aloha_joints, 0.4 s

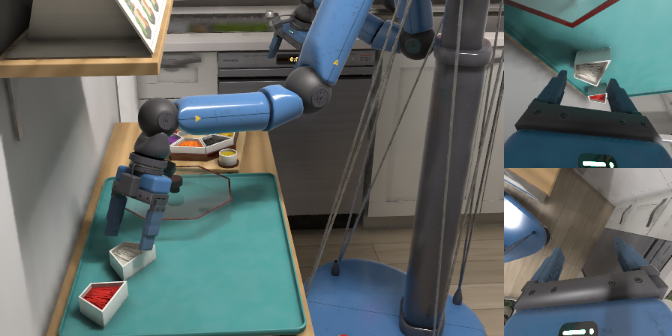R joints 12 -22 136 0 -93 108, 359 -275 916, 35 -8 -93, 81 -48 34, 94. L joints 43 18 78 -13 -73 29, 456 629 848, 15 42 -89, -94 33 0, 75. Torso joints 716. Base. Camera -9 1533 1479, 22 -87 -44, -97 -25 0
[0.750, 0.319, 1.368, -0.220, -1.275, 0.503, 0.80, 0.206, -0.379, 2.369, -0.004, -1.624, 1.877, 1.00, 0.716, 0.000, 0.000, 0.000]

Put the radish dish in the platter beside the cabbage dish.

[0.755, 0.328, 1.292, -0.221, -1.206, 0.514, 0.80, 0.206, -0.380, 2.369, -0.004, -1.624, 1.877, 1.00, 0.717, 0.000, 0.000, 0.000]
